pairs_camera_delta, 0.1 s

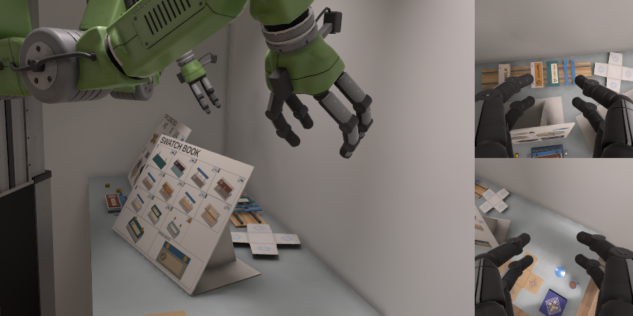R 118 -33 606, 36 69 62, 74 19 -65, 63, tips 18 -40 147, 18 40 147, -18 40 147, -18 -40 147. L -86 -168 1427, 45 84 30, 20 23 -95, 56, tips 18 36 147, 18 -36 147, -18 -36 147, -18 36 147. Base. Camera 496, 6 -97 -22

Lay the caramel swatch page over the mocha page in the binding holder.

R: position x=+0 y=+0 z=+0 rotation rx=-0.1 ry=+0.0 rz=-0.1 grip=+1 thumb thumb_x=+0 thumb_y=+0 thumb_z=+0 index index_x=+0 index_y=+1 index_z=+0 middle middle_x=+0 middle_y=+0 middle_z=+0 ring ring_x=+0 ring_y=+1 ring_z=+0 | L: position x=+0 y=+0 z=+0 rotation rx=-0.1 ry=+0.0 rz=-0.1 grip=+1 thumb thumb_x=+0 thumb_y=+0 thumb_z=+0 index index_x=+0 index_y=+0 index_z=+0 middle middle_x=+0 middle_y=+0 middle_z=+0 ring ring_x=+0 ring_y=+0 ring_z=+0 | base forward=+40 left=-18 turn_left=-0.4
